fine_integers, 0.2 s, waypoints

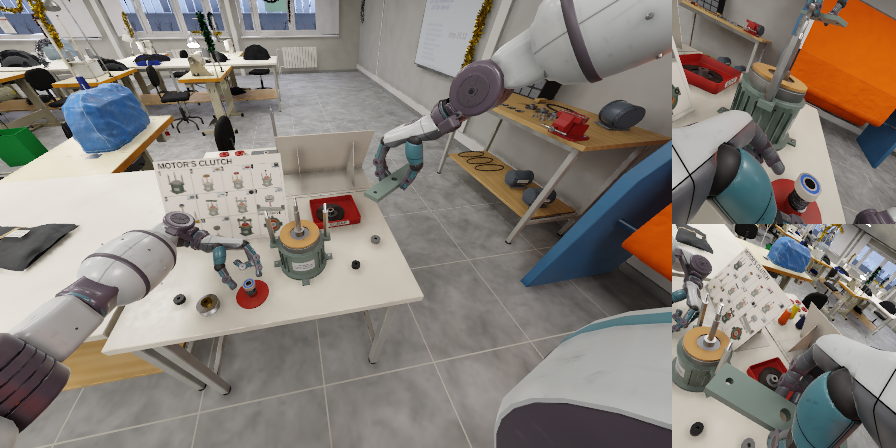R 592 -414 316, 1 0 -100, 95 30 1, 36, tips 21 29 153, 34 86 154, 9 86 154. L 689 16 45, -83 -8 -56, -10 100 0, 36, tips 21 -19 153, 21 -96 155, 9 -54 93. Camera 211 -39 631, 65 -35 -68, -47 -88 0
59248,-41426,31627,18513,25288,141,3637,2144,2939,15285,3353,8606,15444,869,8625,15406,68923,1612,4520,1070,-21578,518,3553,2140,-1940,15325,2140,-9631,15491,873,-5435,9252

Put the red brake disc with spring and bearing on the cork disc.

59264,-41396,31749,18502,25281,131,2158,2344,5115,14769,3252,7577,15178,819,7559,15069,68972,1634,4590,1080,-21570,552,3575,2148,-1937,15326,2140,-9642,15492,873,-5392,9250
